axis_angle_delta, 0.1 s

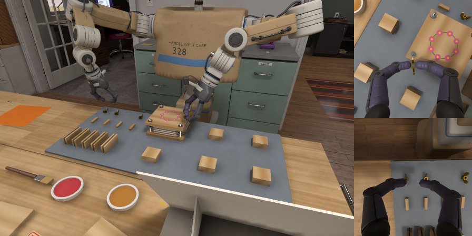R 336 -329 65, -33 3 -94, 6 100 1, 26, tips 0 -22 130, 0 21 131. L 426 59 95, 25 -43 -87, -86 -50 0, 8, tips 0 13 129, 0 -12 131. Base. Camera 1066 228 482, -82 -26 -50, -30 95 0

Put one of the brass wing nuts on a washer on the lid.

right position: 0.1 -2.0 -2.2; rotation: -0.11 0.14 0.98 4.1; thumb: 0.0 -0.1 0.0; index: 0.0 0.0 0.0
left position: 0.0 0.0 0.0; gripper: 0.0; thumb: 0.0 -0.3 -0.2; index: 0.0 0.4 -0.3
base: 0.0 0.0 0.0
